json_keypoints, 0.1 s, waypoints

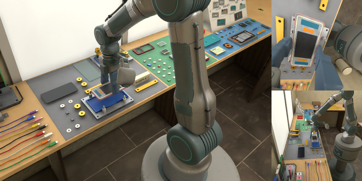R 400 -147 77, -17 7 -98, -90 40 18, 70. Base. Camera 22 474 760, 30 -67 -68, -88 -47 6
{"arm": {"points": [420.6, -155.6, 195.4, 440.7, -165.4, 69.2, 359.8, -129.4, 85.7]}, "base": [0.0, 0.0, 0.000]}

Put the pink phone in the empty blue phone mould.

{"arm": {"points": [424.3, -138.6, 186.6, 442.3, -147.1, 60.9, 366.2, -113.0, 76.2]}}
